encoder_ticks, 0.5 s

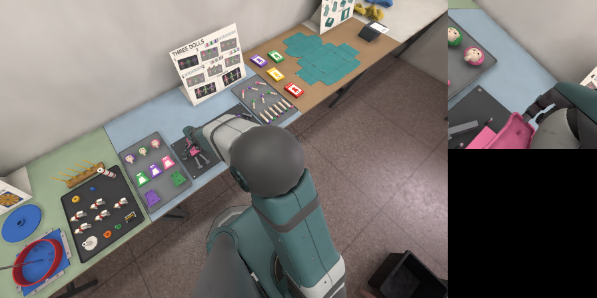R joints -88 40 106 -4 0, 64 588 907, 0 0 -100, 4 100 0, 43, tips 15 7 124, 15 85 125, 6 45 63. Torso joints 673. Base. Head 53 66. Camera -25 221 1601, 24 33 -91, 80 -60 0
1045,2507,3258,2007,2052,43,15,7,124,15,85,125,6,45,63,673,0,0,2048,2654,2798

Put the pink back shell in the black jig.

1034,2560,3234,1971,2042,27,14,22,123,16,71,124,6,45,63,673,0,0,2048,2653,2798
